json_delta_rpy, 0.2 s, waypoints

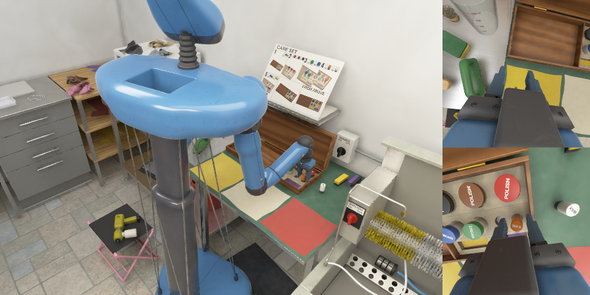R 475 -364 912, 19 -5 -98, -27 -96 0, 42. L 443 128 1026, 54 -16 -83, -28 -96 0, 44. Base. Camera -844 -687 1949, 70 44 -56, 53 -85 0

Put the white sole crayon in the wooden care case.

{"right": {"position": {"x": -0.3, "y": -0.3, "z": 13.1}, "rotation": {"roll": -0.2, "pitch": 0.1, "yaw": 0.0}}, "left": {"position": {"x": -0.5, "y": 0.4, "z": 0.3}, "rotation": {"roll": 0.4, "pitch": -0.4, "yaw": -0.4}}, "base": {"forward": -0.4, "left": 0.4, "turn_left": 0.0}}
